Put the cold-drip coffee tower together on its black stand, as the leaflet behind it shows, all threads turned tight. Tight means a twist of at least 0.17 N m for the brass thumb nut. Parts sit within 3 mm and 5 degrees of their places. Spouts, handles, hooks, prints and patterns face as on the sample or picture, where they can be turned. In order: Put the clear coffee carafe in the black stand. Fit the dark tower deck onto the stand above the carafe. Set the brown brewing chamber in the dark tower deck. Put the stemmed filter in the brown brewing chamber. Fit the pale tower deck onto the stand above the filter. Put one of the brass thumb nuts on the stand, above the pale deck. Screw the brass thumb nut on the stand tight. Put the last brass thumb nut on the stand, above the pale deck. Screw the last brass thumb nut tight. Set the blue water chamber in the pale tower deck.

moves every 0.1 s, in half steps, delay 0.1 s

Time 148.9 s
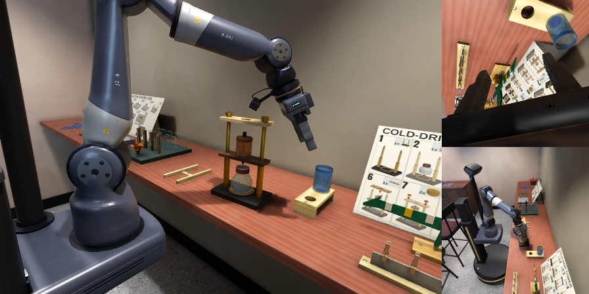C515 R558540397548588499501500600072e452458381

R549556573504440485500
R543556568504452488500
R536554554505466491500
R525542536504480495500
R513528518
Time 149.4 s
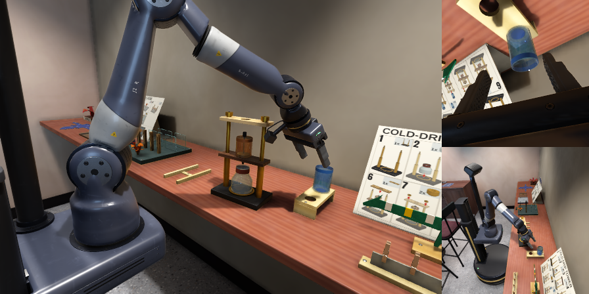C515 R570555414552581526454501589072e469463384

R505514507
hold
hold
hold
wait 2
R497496500500498500500
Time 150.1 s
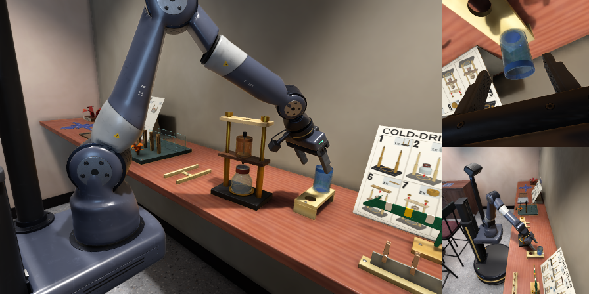C515 R572559416552581529451501587072e473465385

hold
hold
hold
R509506505500500500493
R520512511
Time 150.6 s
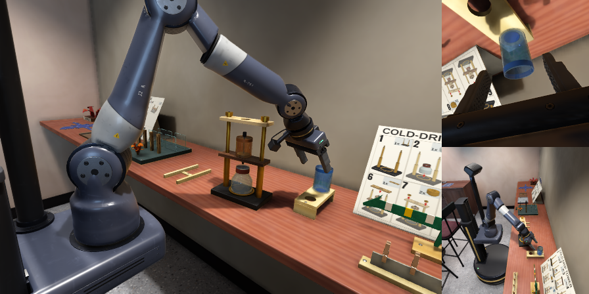C515 R572559416551581529450501587070e473465385

R530524517
R533532519
R530534517
R523532513
R515526510
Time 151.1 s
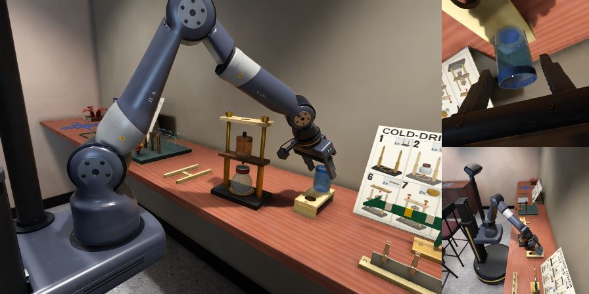C515 R580567421551581529450501587065e482470388

R511518506
R505508504
hold
hold
R498498499500500500482
hold
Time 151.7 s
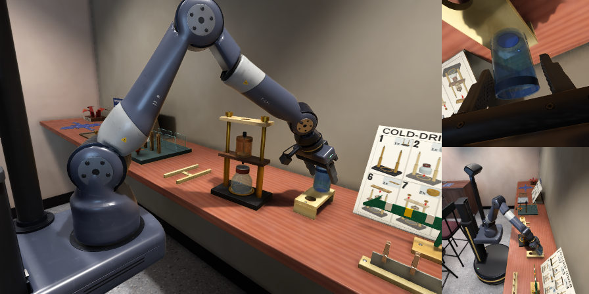C515 R582570422551581529450501587065e486473390

hold
hold
hold
hold
R498486499500500500496
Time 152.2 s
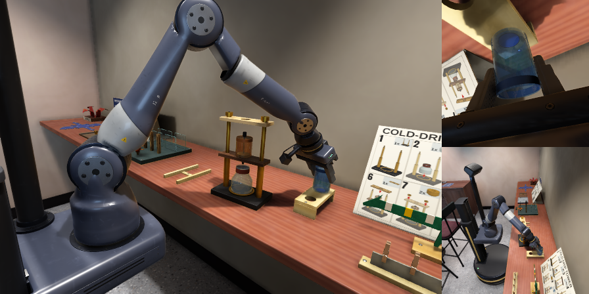C515 R582570422551581529450501587049e485473390

R498472499
R500456500
R500444500
R498436499
R494428498
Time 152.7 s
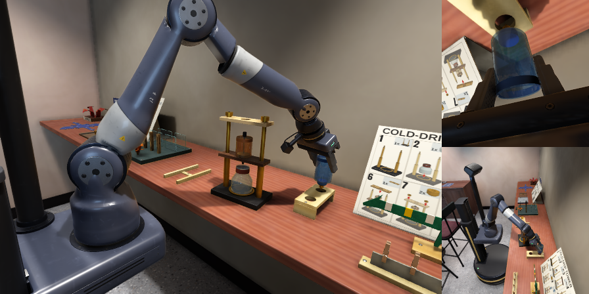C515 R582560422551581529450501587049e482470389

R486416499
R474406500
R461402504
R448408510
R438416517
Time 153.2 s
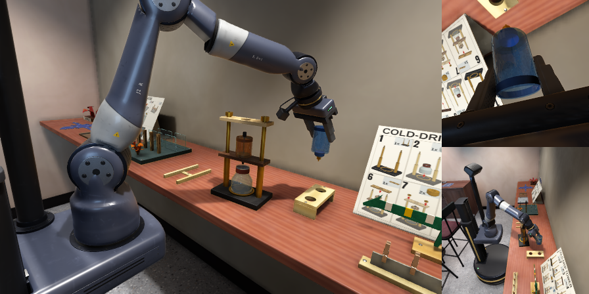C515 R576537423551581529450501587049e469464386

R433420523
R429426525
R425430527
R422434527
R419436525500498500500
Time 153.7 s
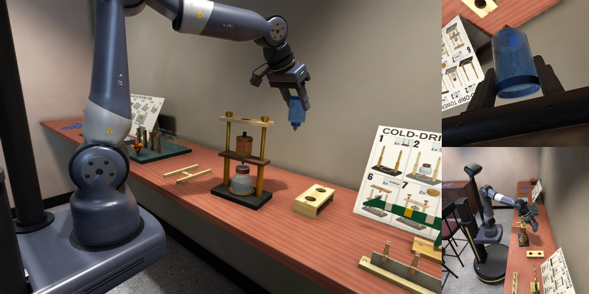C515 R557516429551581529450501587049e450458383

R415442519
R410448510
R407460492
R405474475
R415490463
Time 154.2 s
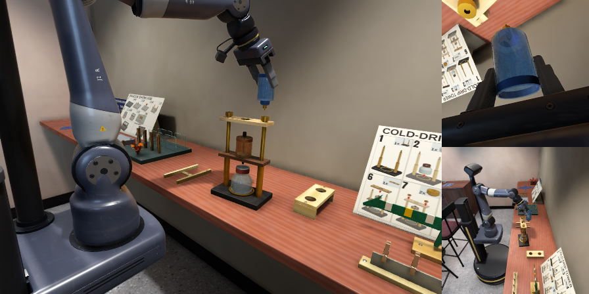C515 R532503432552581529450501587049e430456375

R425500456
R447506463
R470506476
R489504488
R498500496
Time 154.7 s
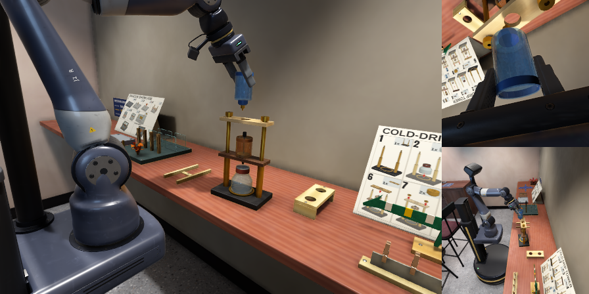C515 R517503423551581529450501586049e413459366

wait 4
R503500500
hold
hold
hold
R508502509
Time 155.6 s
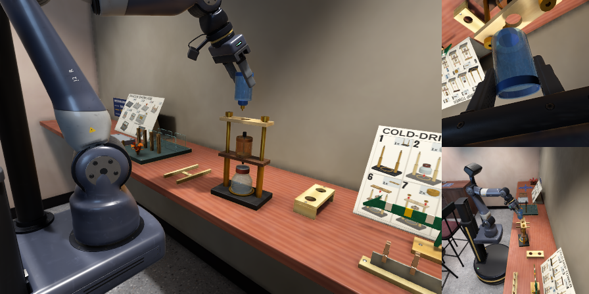C515 R517503423551581529450501586049e413459366

R515506520
R517512524
R517518521502498501500
R510522513
R503528502
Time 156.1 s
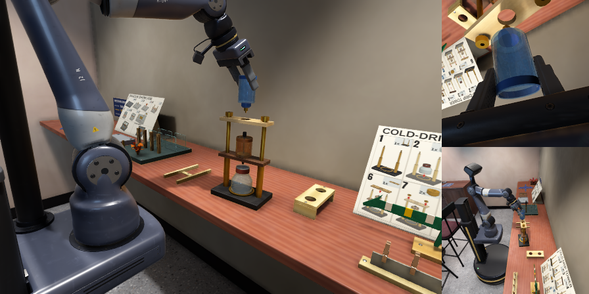C515 R521506427551581530449500586049e418458368

R500530500
R500532500
R500530500
R500526497
R500520497
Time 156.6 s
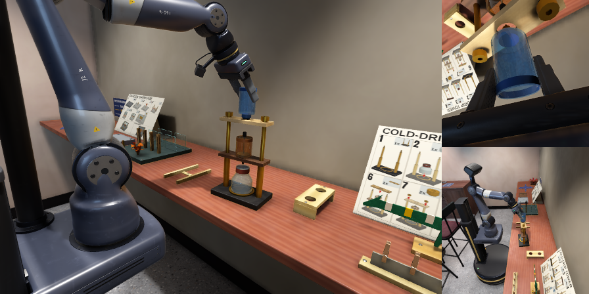C515 R521514428551581530449500586049e419458368

R500514500
R500506500
R500502500
hold
hold
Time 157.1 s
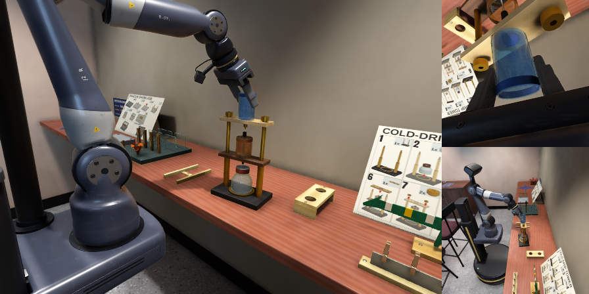C515 R521517428551581530449500586049e419458368

R501500498500500500513
hold
hold
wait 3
R497492498
R489482494
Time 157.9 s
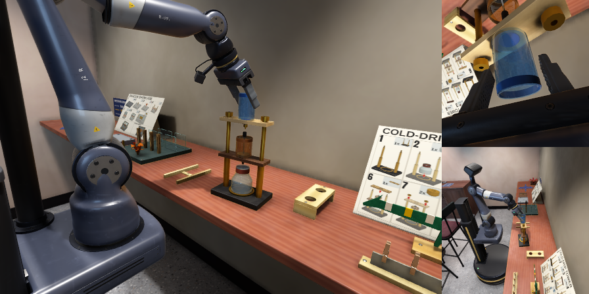C515 R521517428551581530449500586062e419458368

R480470489
R476460486500500500540
R475454483500500500540
R477450484500500500540
R482446488500500500540
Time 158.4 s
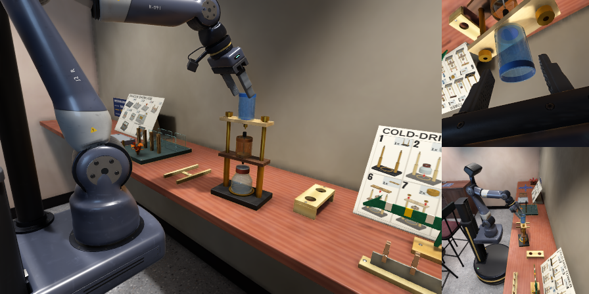C515 R516509425551581530449500586062e413459365

R488444493500500500540
R494458495500500500540
R497472498500500500533
hold
R500496500
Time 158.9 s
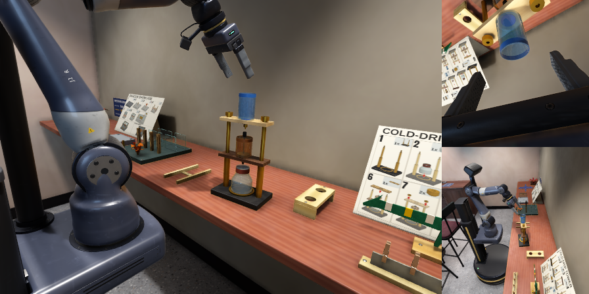C515 R513497423551581530449500586094e410460363

hold
hold
hold
hold
hold
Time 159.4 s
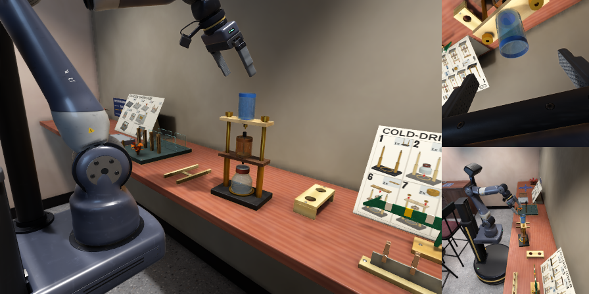C515 R512496423551581530449500586109e410460363

hold
hold
hold
hold
hold
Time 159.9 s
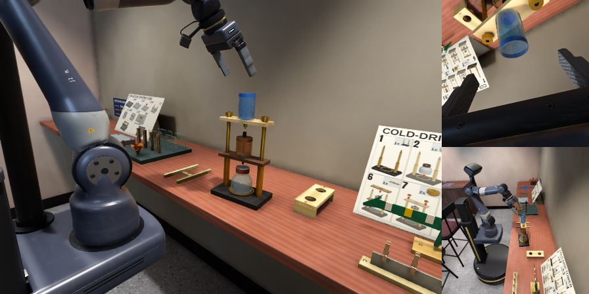C515 R513496423551581530449500586109e410460363

done
